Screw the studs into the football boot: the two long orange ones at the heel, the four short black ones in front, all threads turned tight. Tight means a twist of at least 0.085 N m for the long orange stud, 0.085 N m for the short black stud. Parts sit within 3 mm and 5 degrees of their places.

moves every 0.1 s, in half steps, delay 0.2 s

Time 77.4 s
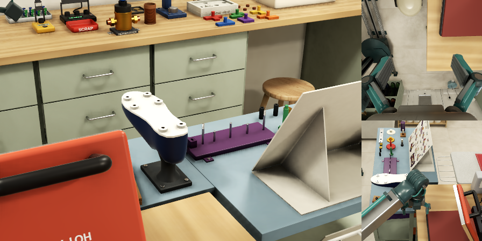C526 R407588459500600500546500411096e386540470

hold
B503500500
B513500500
B526500500
B539499500
B550499500
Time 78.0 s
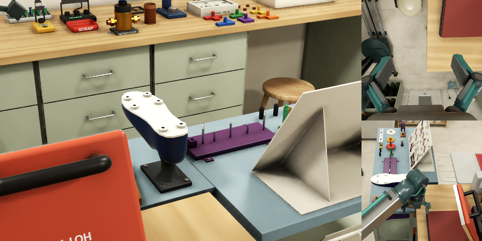C526 R410588461500600500545500411096e390540473

B558500500
B564500500
B567499500
B568499500
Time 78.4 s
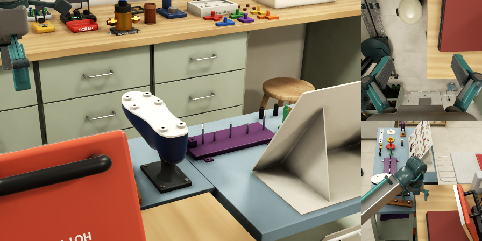C526 R431588472500600500546500411096e410540483

B566499501
B561499501
B553499500
B543499500
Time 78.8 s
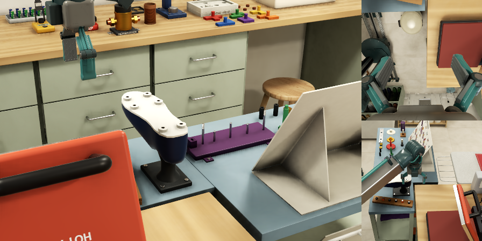C526 R456588484500600500546500411096e435540495

B531500500
B518500500
hold
hold
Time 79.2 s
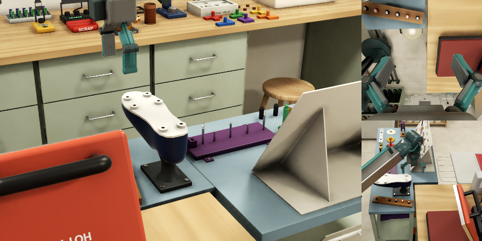C526 R469588490500600500546500411096e448540501

hold
hold
hold
hold
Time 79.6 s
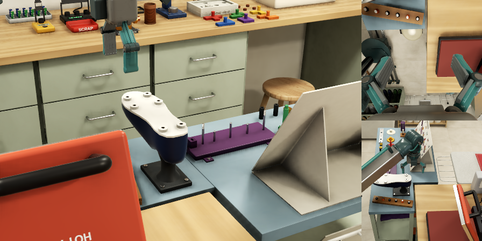C526 R468588490500600500546500411096e447540501

hold
R500508508500502500460
R498518514500504500460
R495540530500508500460
R492560546500512500500
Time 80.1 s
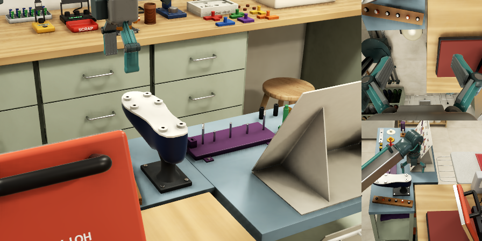C526 R468588490500600500545500411096e447541502

R490590560500514500460
R490612566500516500460
R490630564500516500463
R492640554500516500500
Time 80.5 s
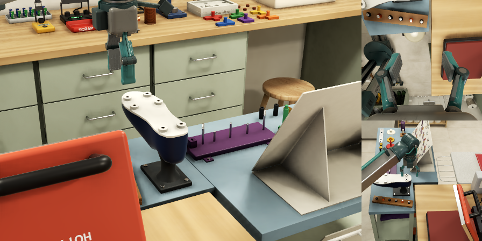C526 R467598497500600500540500408057e446551509

R493648536500516500500
R495652522500516500500
R498654510500512500500
R500650504500510500500
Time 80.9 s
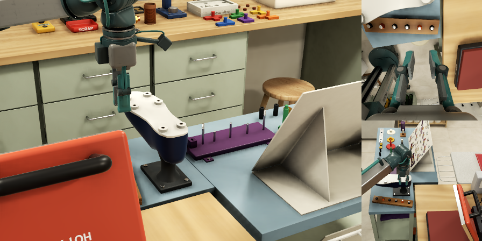C526 R466620505500600500532500405026e444571516

R500636502
R500618502
R500588502
R500562500
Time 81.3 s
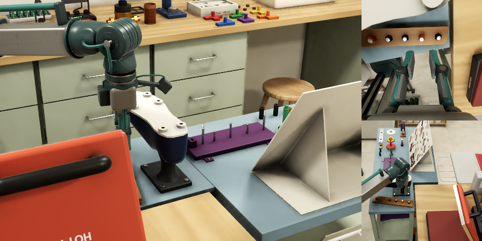C526 R466643506499600500527500404026e443591516

R500534500
hold
hold
hold
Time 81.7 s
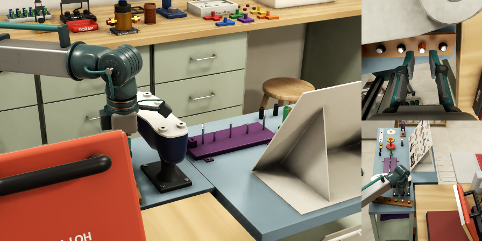C526 R466653506500600500526500404026e443598516

hold
R500508500
R500516500
R500530500
R500538498
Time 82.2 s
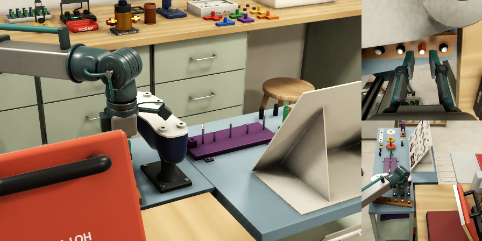C526 R466654506500600500526500404026e443599517

R500538498
R500532500
R498520500
hold
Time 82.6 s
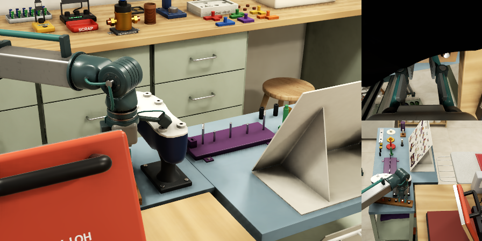C526 R466659506500600500526500404026e443604516

R500504500
hold
hold
R500500500500500498474
hold
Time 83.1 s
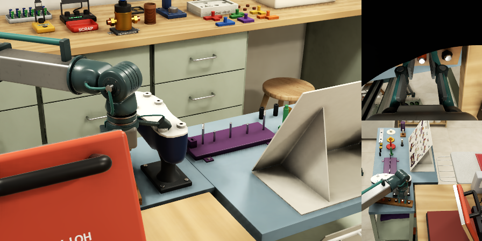C526 R466661506500600500526500404026e443605516

hold
R500500500500500500500
hold
hold
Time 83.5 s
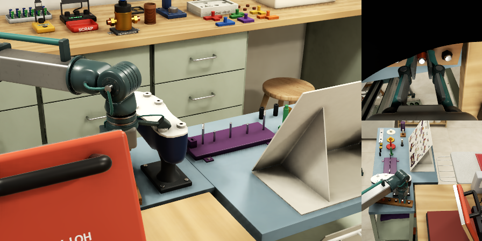C526 R465661506501600500526500404016e443605516

R500494500
R500486500
R500468500
R500446500
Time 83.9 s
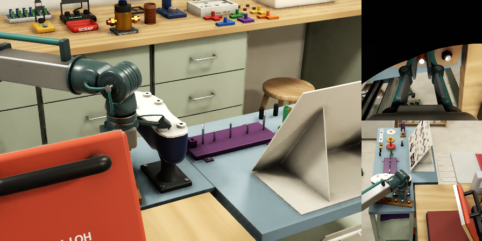C526 R466660506500600500526500404015e443604516

R500418500500496500500
R500392500500488500500
R500374500500464500500
R500362500500432500500
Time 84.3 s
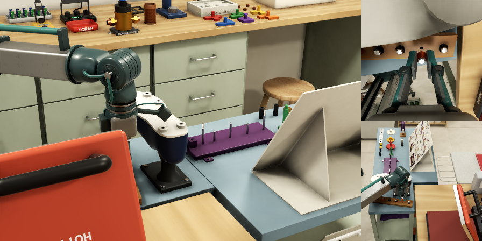C526 R466650506500600500528500404015e443595516

R502362500500398500500
R508366502500374500500
R524382503500360502500
R542404507500354502500
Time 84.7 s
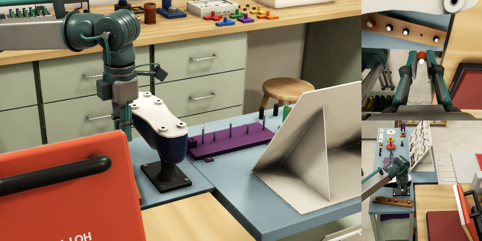C526 R466628506501600500567499425015e443576516

R566432508500352500500
R588462511500350500500
R596490511500352500500
R590514511500354500500
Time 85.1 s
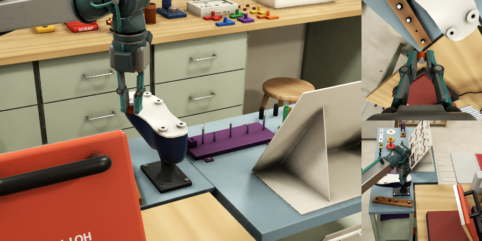C526 R474616507500600500600500494015e452565517

R570528510500370500500
R542532505500394498500
R520526503500428498500
R506518500500460498500
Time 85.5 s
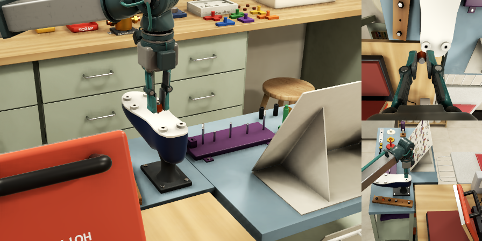C526 R486618509500600500579500562015e464567518

hold
hold
hold
hold
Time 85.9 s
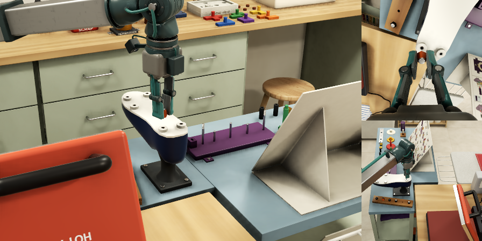C526 R487620509500600500567500574015e464569518

hold
R500504500
R500510500
R502514500
R502516500
R502516500
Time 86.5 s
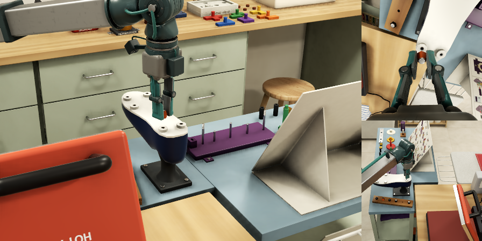C526 R487622509500600500567500574015e464570518

R500516500
R500516500
R500516500
R500514500
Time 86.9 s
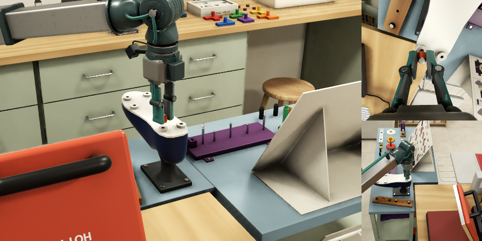C526 R487624509500600500567500574015e464572518

R500514500
R500512500
R500512500
R500508500
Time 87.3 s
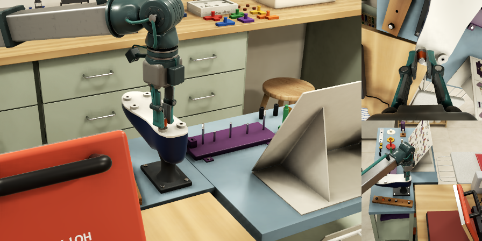C526 R487626509500600500567500574015e464574518

hold
R500500500
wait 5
R500500500500526500500
R500500500500556500500
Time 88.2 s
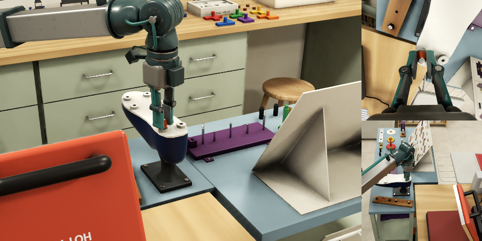C526 R487626509500600500567500574015e464574518

R498500500500594500500
R498500500498618500500
R498500500500634500500
R498500500500642500500
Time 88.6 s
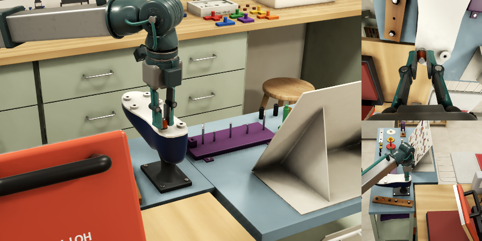C526 R487626509500600500590500543015e464574518

R498500500500644500500
R498500500500646500500
R498500500500646500500
R498500500500646500500
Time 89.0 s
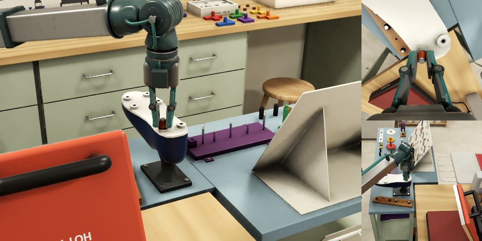C526 R487626509500600500595499469015e464574518

R498500500500646500500
R498500500500646500500
R498500500500646500500
R498500500500646500500
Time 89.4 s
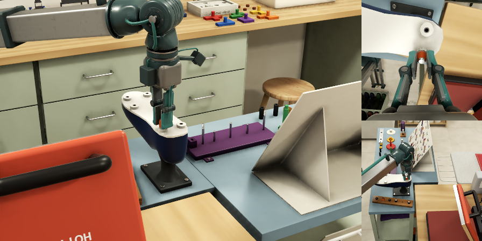C526 R487626509500600499546499411015e464574518

R498500500500646500500
R500500500500646500500
R500500500500646500500
R500500500500646500500
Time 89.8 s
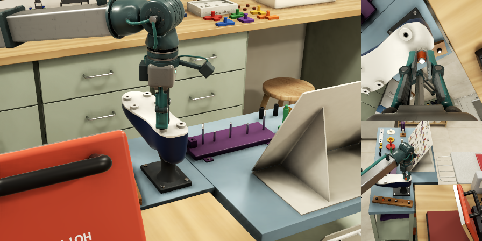C526 R487626509500600499471499404015e464574518

R500500500500646500500
R500500500500646500500
R500500500500646500500
R500500500500646500500
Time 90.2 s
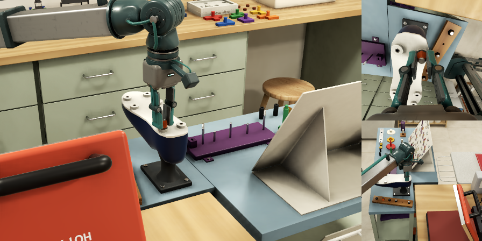C526 R487626509499600500412499453015e465574518

R500500500500646500500
R500500500500644500500
R500500500500644500500
R500500500500646500500
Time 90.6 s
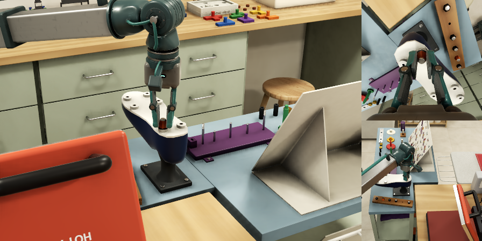C526 R487626509499600500404499528015e465574518

R500500500500646500500
R500500500500646500500
R500500500500646500500
R500500500500638500500
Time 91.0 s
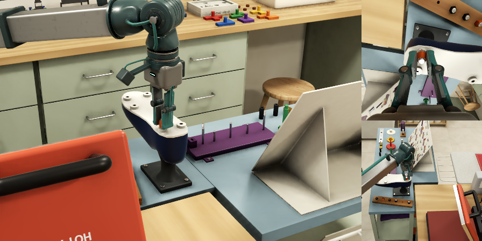C526 R487627509500600501451499587015e464574518

R500500500500602500500
R500500500500560500500
hold
hold
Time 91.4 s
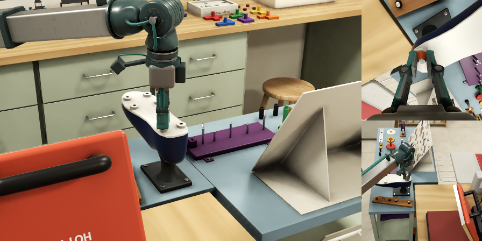C526 R487627509500600501510499599015e464574518

hold
hold
R500500500500500500510
hold
hold
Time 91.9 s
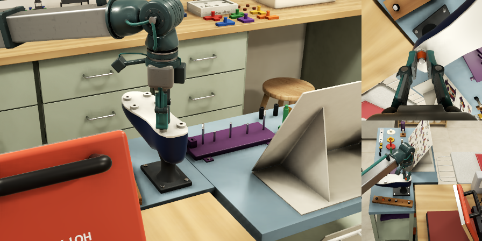C526 R487627509500600501514499599015e464574518

hold
hold
hold
R500500500500496500500
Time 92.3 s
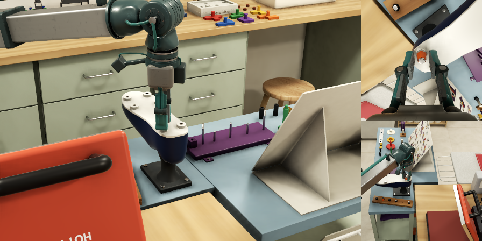C526 R487627509500600501514499599026e464574518

R498500500500474502500
R498500500498444502500
R498502500498406500500
R500502500500376500500
R500500500500358500500
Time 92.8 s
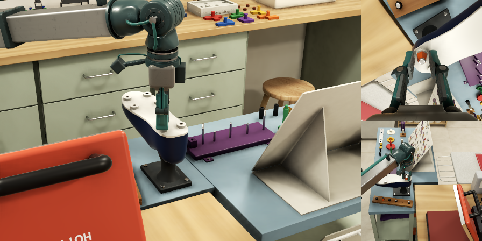C526 R487627509500600500491500600026e464574518

R500500500500348500500
R500500500500346500500
R500500500500344500500
R500500500500344500500
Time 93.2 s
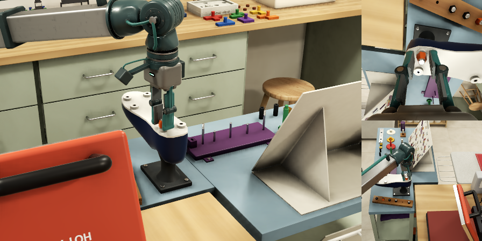C526 R487627509500600500424500565026e464574518

R500500500500344500500
R500500500502344500500
R500500500500344502500
R500500500500344502500
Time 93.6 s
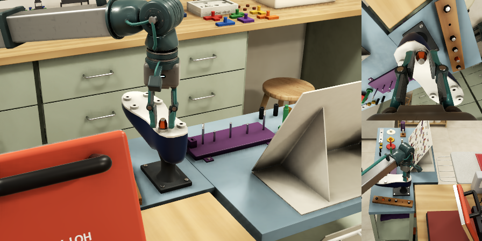C526 R487627509500600500401500487026e464574518

R500500500500344500500
R500500500500344500500
R500500500502344500500
R500500500500344500500
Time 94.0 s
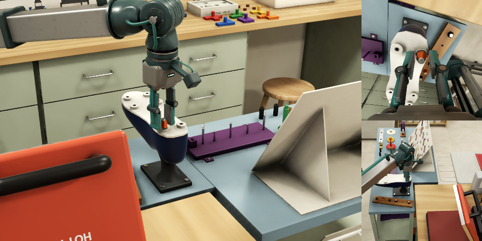C526 R487627509500600500443500418026e464574518

R500500500500344500500
R500500500500344500500
R500500500500346500500
R500500500500346500500
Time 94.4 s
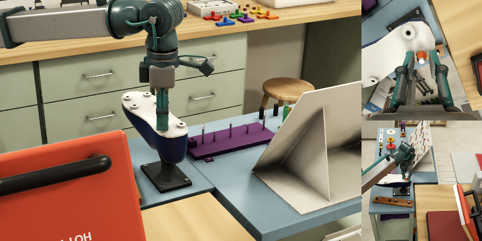C526 R487627509500600500522500403026e464574518

R500500500500344500500
R500500500500344500500
R500500500500344500500
R500500500500344500500
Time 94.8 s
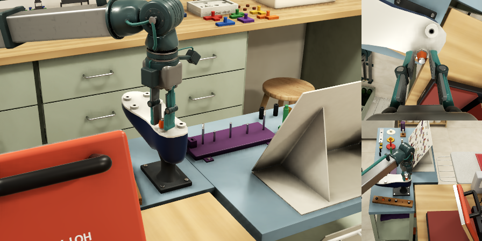C526 R487627509500600500587500451026e464574518

R500500500500352500500
R500500500500390500500
R500500500500436500500
hold
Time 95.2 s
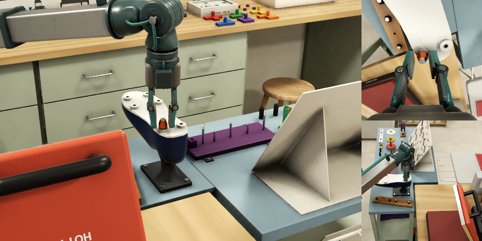C526 R487627509500600500597500526026e464574518

hold
hold
hold
R500500500500500500474
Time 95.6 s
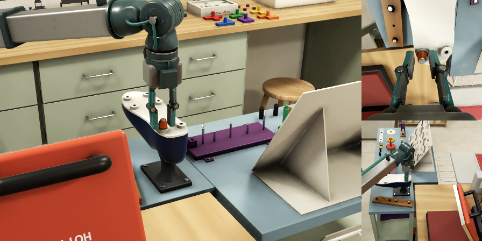C526 R487627509500600500593500537026e464574518

hold
hold
hold
hold
hold
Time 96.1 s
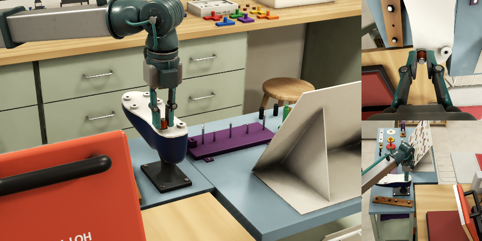C526 R487627509500600500593500537016e464574518

R500500500500504500500
R500500500500528500500
R500500500500556500500
R500500500500594500500
R500500500500624500500
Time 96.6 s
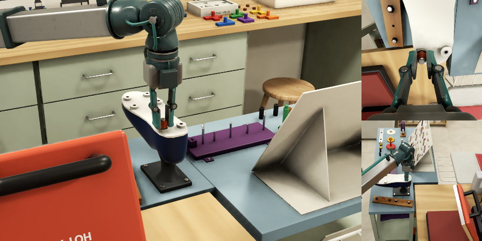C526 R487627509500600500595500531015e464574518

R500500500500642500500
R500500500500652500500
R500500500500654500500
R500500500500656500500
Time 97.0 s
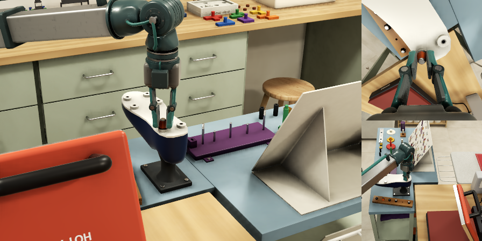C526 R487627509500600500595500469015e464574518

R500500500500656500500
R500500500500656500500
R500500500500656500500
R500500500500656500500
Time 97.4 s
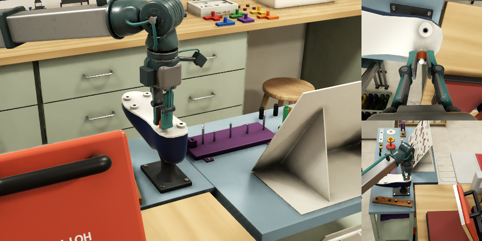C526 R487627509500600500541500409015e464574518

R500500500500656500500
R500500500500656500500
R500500500500656500500
R500500500500656500500
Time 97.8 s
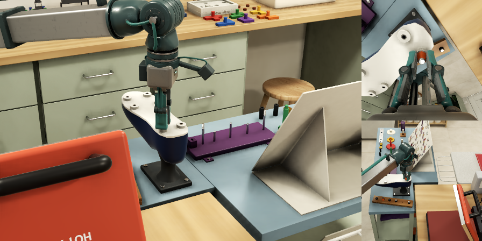C526 R487627509500600500460500408015e464574518

R500500500500656500500
R500500500500656500500
R500500500500656500500
R500500500500656500500
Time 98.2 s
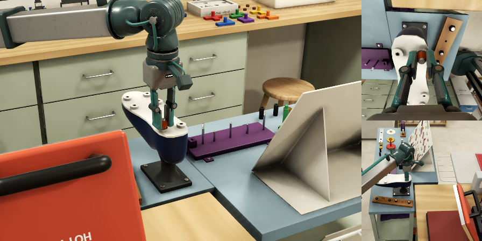C526 R487627509500600500405500467015e464574518

R500500500500656500500
R500500500500656500500
R500500500500656500500
R500500500500656500500
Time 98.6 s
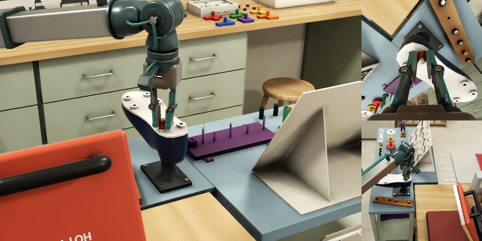C526 R487627509500600500412500548015e464574518

R500500500500656500500
R500500500500648500500
R500500500500608500500
R500500500500564500500
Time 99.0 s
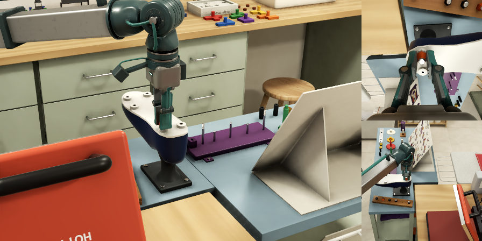C526 R487627509500600500476500597015e464574518

hold
hold
hold
hold
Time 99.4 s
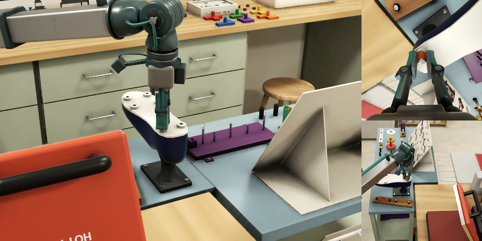C526 R487627509500600500514500599015e464574518

R500500500500500500510
hold
hold
hold
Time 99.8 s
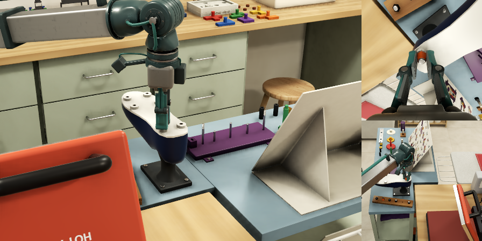C526 R487627509500600500514500599021e464574518

R500500500500496500500
R500500500500472500500
R500500500500444500500
R500500500500406500500
